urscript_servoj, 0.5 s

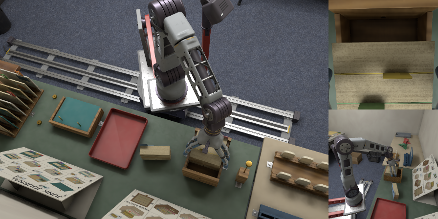R joints -18 1 116 -20 50 147, 778 86 104, 32 -16 -93, -46 -89 0, 126, tips 19 -81 143, 18 80 143, -18 81 143, -18 -81 143. Torso joints 153. Base. Camera 1104 -29 1197, -46 -2 -89, 13 99 -9
servoj([-0.3189, 0.0258, 2.0197, -0.3403, 0.8654, 2.5648])
rq_move(0)
set_thumb([0.019, -0.081, 0.143])
set_index([0.018, 0.080, 0.143])
set_middle([-0.018, 0.081, 0.143])
set_ring([-0.018, -0.081, 0.143])
set_torso([0.153])
set_base([0.000, 0.000, 0.0000])

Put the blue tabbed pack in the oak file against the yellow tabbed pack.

servoj([-0.2777, -0.0367, 1.9879, -0.3108, 0.9286, 2.4602])
set_index([0.018, 0.081, 0.143])
set_ring([-0.018, -0.081, 0.142])
set_base([0.000, 0.000, -0.0001])
